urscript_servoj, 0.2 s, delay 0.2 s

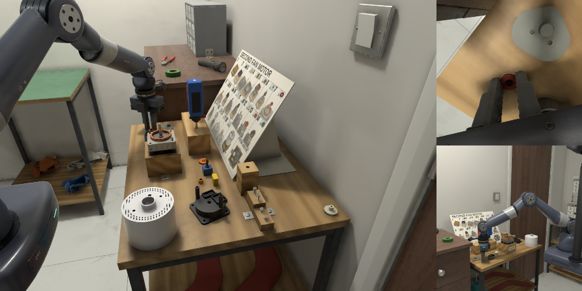R joints -56 65 51 0 64 -3, 402 505 13, 0 0 -100, 86 -52 0, 19. Torso joints 476. Base. Camera 435 -463 468, 20 85 -50, 97 -23 -1
servoj([-0.9746, 1.1399, 0.8830, 0.0008, 1.1136, -0.0520])
rq_move(212)
set_torso([0.476])
set_base([0.000, 0.000, 0.0000])

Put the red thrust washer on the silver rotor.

servoj([-0.9682, 1.0746, 0.9001, 0.0007, 1.1625, -0.0323])
rq_move(233)
set_base([0.000, 0.000, -0.0003])
